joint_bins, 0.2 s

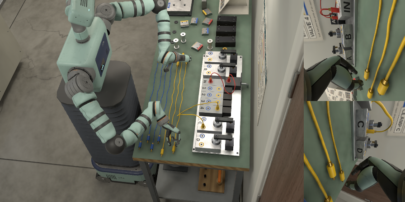R joints 40 48 -66 109 45 -125 94, 445 -292 41, 0 -71 -71, 100 0 0, 10, tips 13 23 104, 13 55 105, 6 36 62. L joints 70 49 -103 108 62 -118 118, 445 285 40, 0 71 -70, -100 0 0, 11, tips 13 -23 104, 13 -56 106, 5 -36 62. Torso joints 330. Base. Camera 687 -1132 1615, -20 56 -80, 98 16 -13

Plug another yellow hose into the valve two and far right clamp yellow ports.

128 128 128 128 128 129 128 33 128 128 128 128 128 128 128 128 128 128 128 128 128 128 128 128 35 128 128 128 128 128 128 128 128 128 128 128 128 128
